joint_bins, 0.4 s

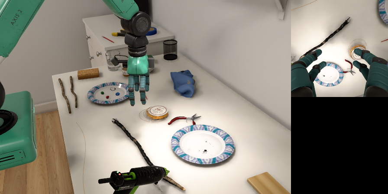R joints -14 36 108 1 37 -50, 510 114 150, -1 1 -100, 45 89 0, 82, tips 18 -53 146, 18 45 145, -18 45 145, -18 -45 145. Torso joints 783. Camera 252 -723 627, 27 83 -49, 94 -34 -6

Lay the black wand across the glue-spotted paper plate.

119 131 145 134 108 191 103 128 137 122 128 117 119 128 117 119 128 139 119 128
